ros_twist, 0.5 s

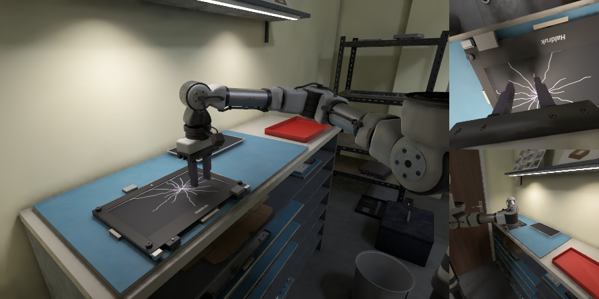R 717 40 61, 0 0 -100, 11 99 0, 39. Base. Camera 337 512 376, 50 -79 -36, -85 -53 -2

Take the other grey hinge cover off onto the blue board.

twist: {linear: {x: -0.142, y: -0.062, z: -0.001}, angular: {x: 0.00, y: 0.00, z: 0.00}}
gripper: {position: 0.039}
cmd_vel: {linear: {x: 0.000, y: 0.000}, angular: {z: 0.000}}
